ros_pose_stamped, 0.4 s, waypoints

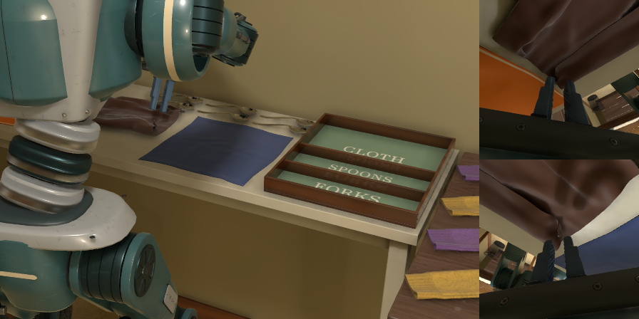R 478 -37 54, -49 12 -87, 45 -81 -37, 15. L 519 168 43, -49 13 -86, -79 -48 38, 15. Base. Camera -992 -493 719, 87 16 -46, 18 -98 1
right_pose: {position: {x: 0.4779, y: -0.0369, z: 0.0537}, orientation: {x: -0.926, y: -0.275, z: 0.223, w: 0.131}}
right_gripper: {position: 0.0149}
left_pose: {position: {x: 0.5188, y: 0.1678, z: 0.0429}, orientation: {x: 0.823, y: -0.504, z: -0.252, w: 0.074}}
left_gripper: {position: 0.0153}
base: {forward: 0.0000, left: 0.0000, turn_left: 0.000}

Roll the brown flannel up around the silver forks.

right_pose: {position: {x: 0.4772, y: -0.0324, z: 0.0601}, orientation: {x: -0.919, y: -0.317, z: 0.201, w: 0.118}}
right_gripper: {position: 0.0220}
left_pose: {position: {x: 0.5171, y: 0.1663, z: 0.0509}, orientation: {x: 0.812, y: -0.533, z: -0.229, w: 0.064}}
left_gripper: {position: 0.0214}
